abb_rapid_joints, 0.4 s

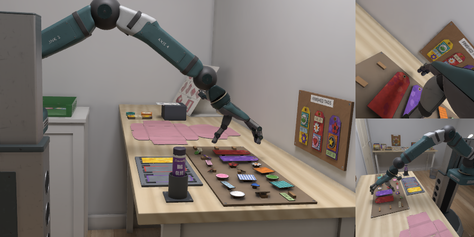R joints 93 50 76 16 0, 39 -707 51, 0 -1 -100, -5 -100 1, 96, tips 15 -23 116, 21 118 116, 4 120 116. Torso joints 595. Base. Camera -1183 -296 343, 97 -17 -17, -17 -99 4
MoveAbsJ [92.9,50.3,76.4,15.8,-0.3], vmax, fine, tool0;
g_MoveTo 96.0;
Set_thumb [15.2,-23.2,116.1];
Set_index [21.3,118.2,115.9];
Set_middle [3.9,120.0,116.0];
Set_torso [595.1];
Set_base [0.0,0.0,0.0];

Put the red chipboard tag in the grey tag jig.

Set_thumb [15.3,-23.0,116.1];
Set_index [21.3,118.2,116.0];
Set_middle [3.7,120.3,116.0];
Set_base [31.3,0.0,0.0];
